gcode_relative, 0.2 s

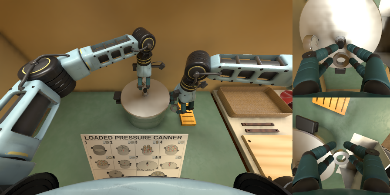R 392 -152 266, 0 0 -100, -94 -35 0, 14, tips 19 -18 129, 19 13 128, -19 25 131, -19 -25 131. L 515 10 282, 0 0 -100, -100 0 0, 17, tips 19 19 129, 19 -14 128, -19 -27 131, -19 26 130. Base. Head 0 53. Camera 129 -1 683, 60 0 -80, 0 -100 0

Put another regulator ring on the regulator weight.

T1 G91 G1 X0.0 Y0.0 Z0.0 A0.0 B0.0 C0.0 S13.8
T2 G91 G1 X0.4 Y0.3 Z-2.9 A0.0 B0.0 C0.0 S16.5
